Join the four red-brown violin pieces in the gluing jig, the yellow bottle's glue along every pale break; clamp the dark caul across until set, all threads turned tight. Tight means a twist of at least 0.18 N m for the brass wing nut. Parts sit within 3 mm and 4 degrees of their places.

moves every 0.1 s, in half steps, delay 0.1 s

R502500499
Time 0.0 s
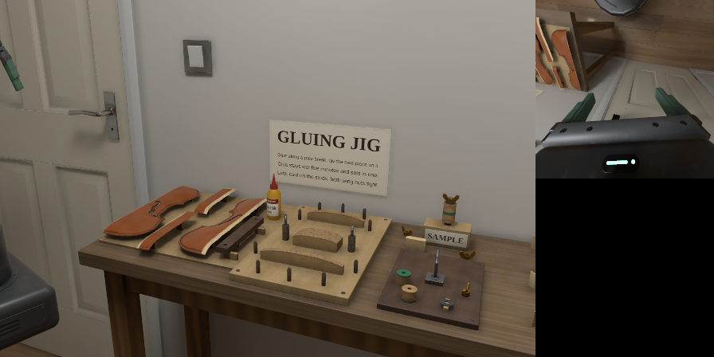C518 R333547571524596515405520525110e349466479

B500498501
B502491503
B504482505
B505473508
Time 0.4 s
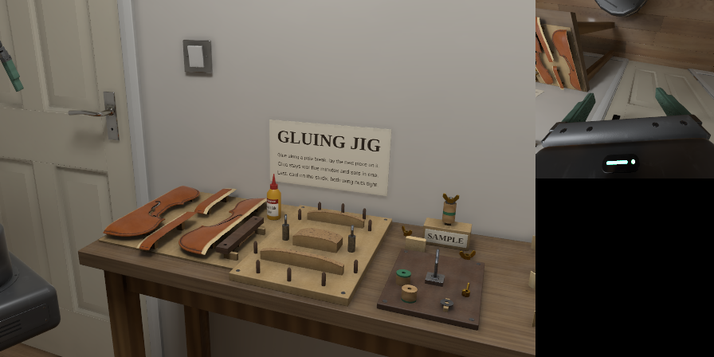C518 R335547569524596515405520525110e352466477

B506465511
R501498498 B508457514
B510451516
B511445517
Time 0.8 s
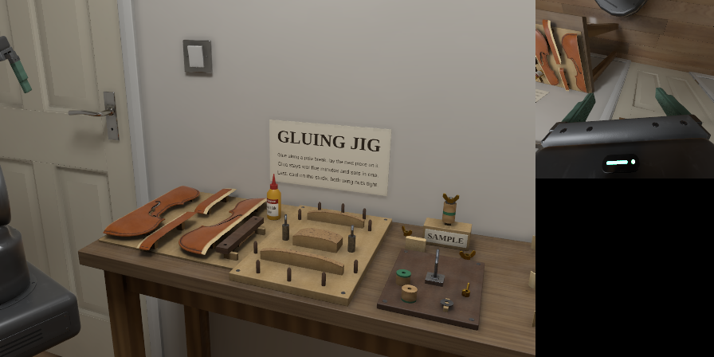C518 R344547560524596516404520521110e361466469

B512440519
B513436520
B514433521
B514431522
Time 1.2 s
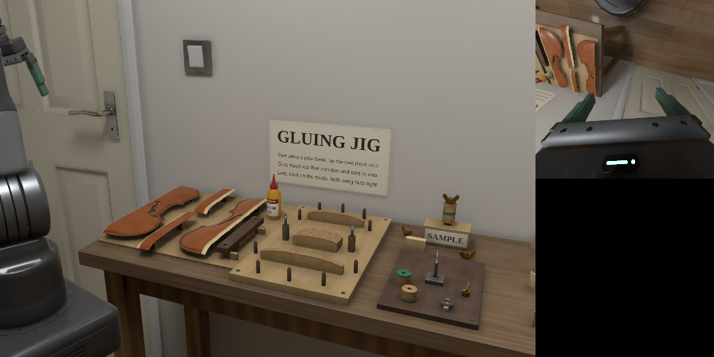C518 R360547545523596517403520516110e381466456

B514430523
B514431522
B514433521
B513436520
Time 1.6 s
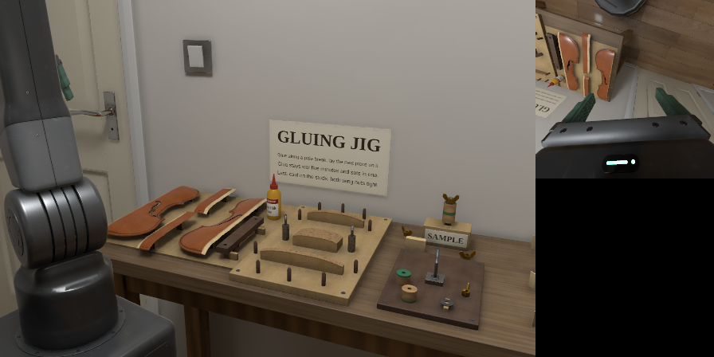C518 R379547528521596519402520510110e406466442

B512440519
B511445518
B510451516
B509458513
